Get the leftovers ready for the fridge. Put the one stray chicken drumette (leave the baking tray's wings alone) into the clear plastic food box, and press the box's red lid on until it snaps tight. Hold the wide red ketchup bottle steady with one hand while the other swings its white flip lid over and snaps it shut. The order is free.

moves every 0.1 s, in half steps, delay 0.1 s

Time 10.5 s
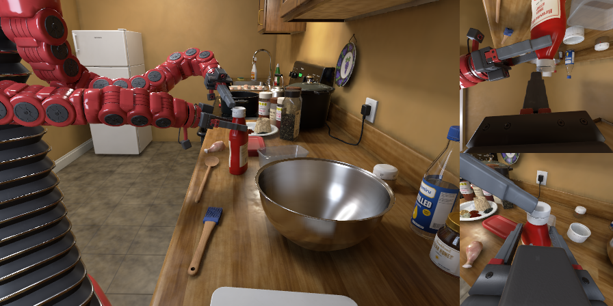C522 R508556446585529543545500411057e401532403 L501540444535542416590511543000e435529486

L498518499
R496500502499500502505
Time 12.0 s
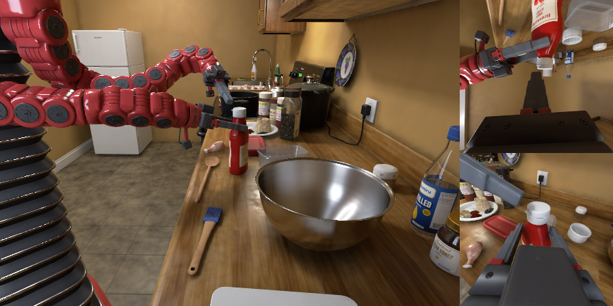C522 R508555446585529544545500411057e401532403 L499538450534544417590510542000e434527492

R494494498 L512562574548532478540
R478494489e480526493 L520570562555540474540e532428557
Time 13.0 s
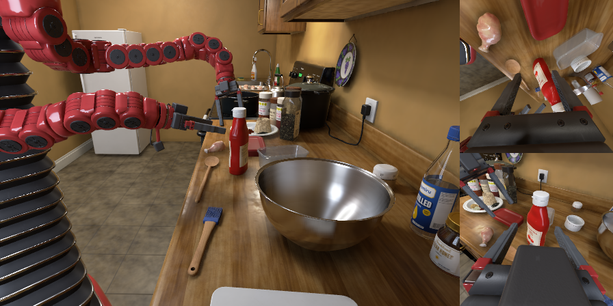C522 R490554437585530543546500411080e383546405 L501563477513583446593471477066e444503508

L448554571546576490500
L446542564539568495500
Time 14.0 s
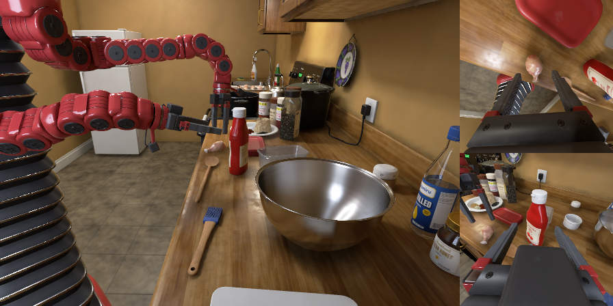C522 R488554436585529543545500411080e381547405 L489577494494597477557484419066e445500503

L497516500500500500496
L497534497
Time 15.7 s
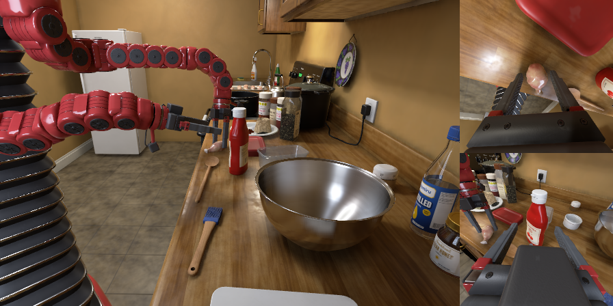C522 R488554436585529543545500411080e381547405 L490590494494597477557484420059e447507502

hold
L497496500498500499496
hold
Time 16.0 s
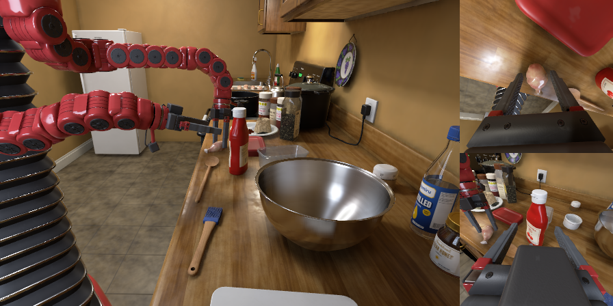C522 R488554436585529543545500411080e381547405 L490590494494597477557484420059e447507502

L497498500500500500496
hold
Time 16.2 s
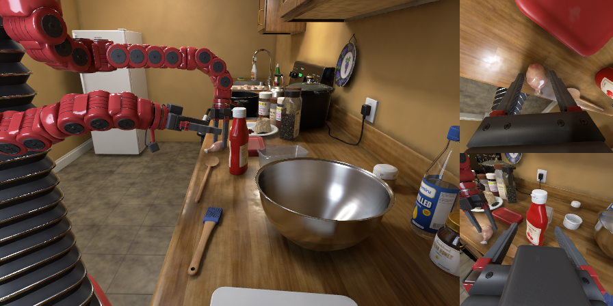C522 R488554436585529543545500411080e381547405 L490590494494597476557484420052e447507503

L497498500501500498496
L497496500
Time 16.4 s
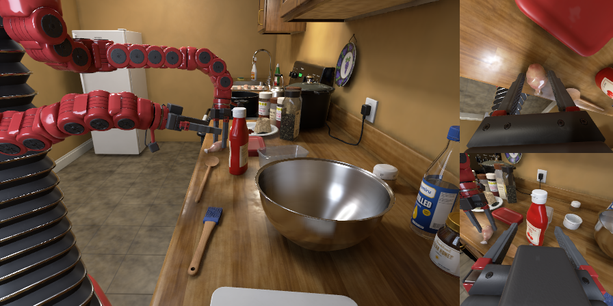C522 R488554436585529543545500411080e381547405 L490590494494597477557484420048e447508502

L497496500501500498496
L497496500500500500500
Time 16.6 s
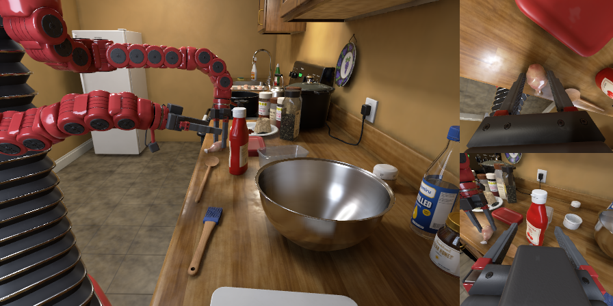C522 R488554436585529543545500411080e381547405 L490590494495597477557484420045e446507502

L497496500500500500496e506496500
Le504498501
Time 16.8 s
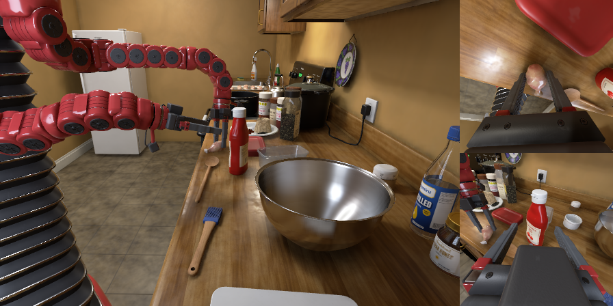C522 R488554436585529543545500411080e381547405 L490590494495597477557484420044e446507502

L497496497500500500496
L496496499
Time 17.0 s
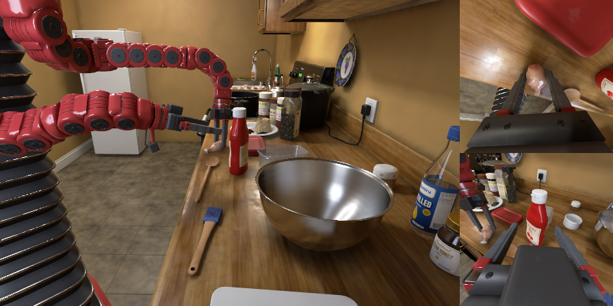C522 R488554436585530543545500411080e381547405 L490590494495597477557484419043e447507502

hold
L496498499500500500506
hold
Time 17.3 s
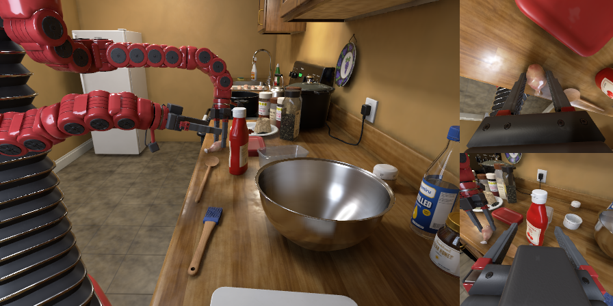C522 R488554436585530543545500411080e381547406 L490590494495597477557484420042e447507502

hold
L497496500
L497492500
L497472500
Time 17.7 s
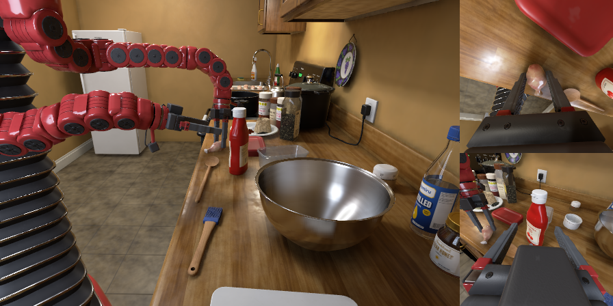C522 R488554436585529543545500411080e381547406 L490590494495597477557484420042e447507502

L503448497
L527426484507506495500
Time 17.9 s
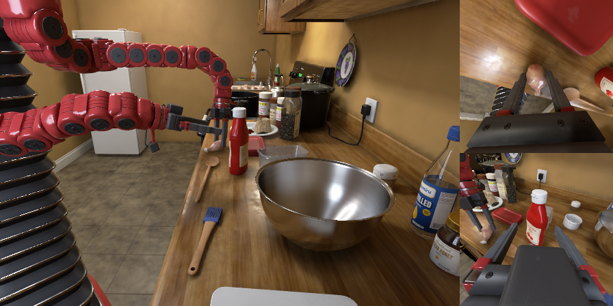C522 R488554436585530543545500411080e381547406 L490589494494597477557484419042e447506502

L558418471512514492500
L586422453519522487500
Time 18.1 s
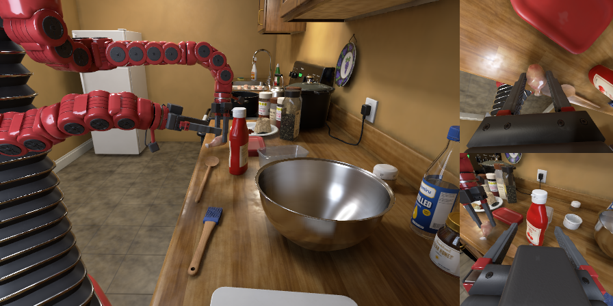C522 R488554436585529543545500411080e381547406 L492583493496598479556485419042e446504502

R498498499 L604432439523526486500
L615440430526526480500e573470399
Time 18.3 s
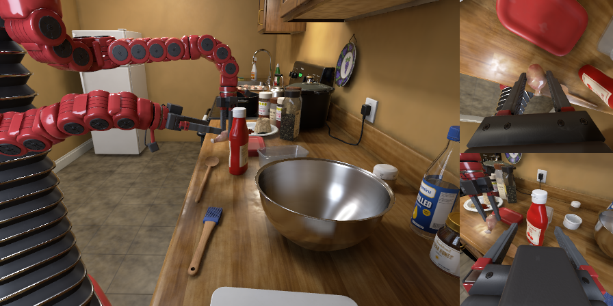C522 R488554436585529543545500411080e381547406 L499577489497599484550487415042e450500497

L617446424525526477500e567482394
Re504496498 L615452420525524471500
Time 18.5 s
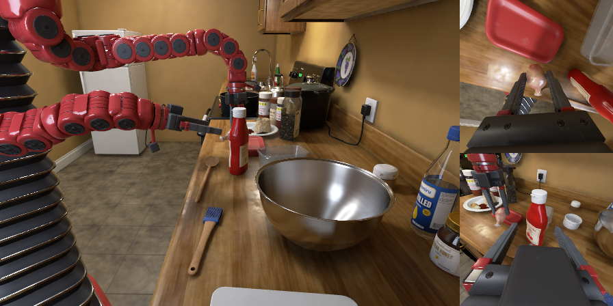C522 R488554436585530543545500411080e381547405 L508573484501600490544491410042e456497490

L614456416525522469500e548496391
Re504498498 L613460410525518466500e538504393
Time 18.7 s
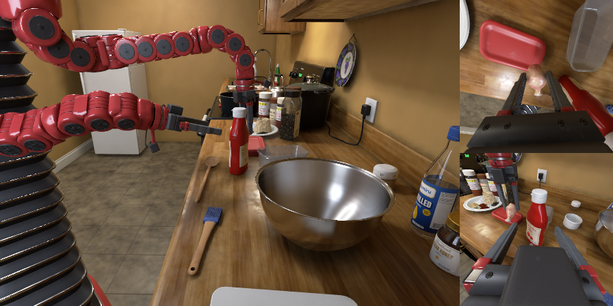C522 R488554436585530543545500411080e381547406 L517570478508600496537494407042e461496482

Re504502498 L610466405522518463500e530510393
L609472404522514460500
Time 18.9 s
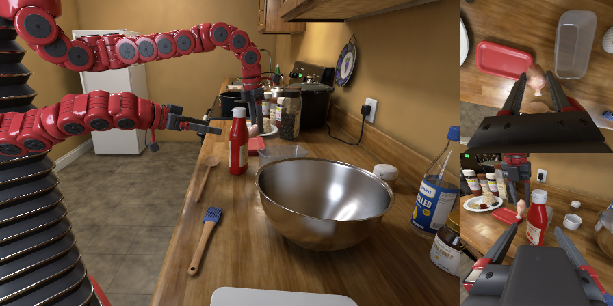C522 R488554436585530543545500411080e381547406 L526567470516599502532497405042e464495473

L603472404520514459500
L584478417516512464500
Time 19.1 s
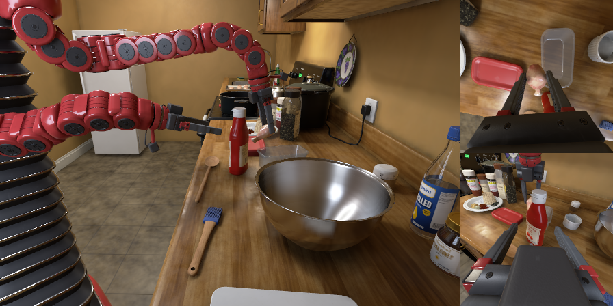C522 R488554436585529543545500411080e381547406 L535565463526596506528499404042e466495465

L560484435511508472500
L537490461506504481500
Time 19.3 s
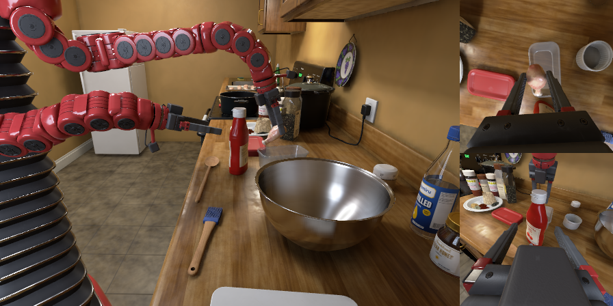C522 R488554436585529543545500411080e381547406 L541563456536593510525501403042e467495458

L517494480502502489500
hold
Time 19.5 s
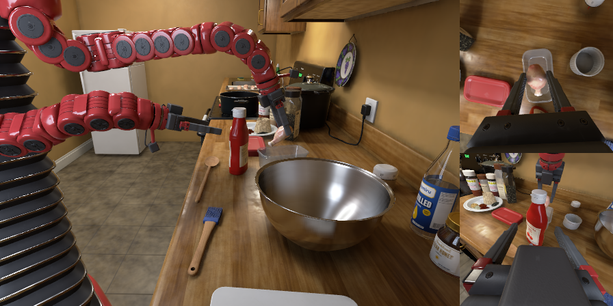C522 R488554436585529543545500411080e381547406 L545563452540591510524501403042e467495454

hold
hold
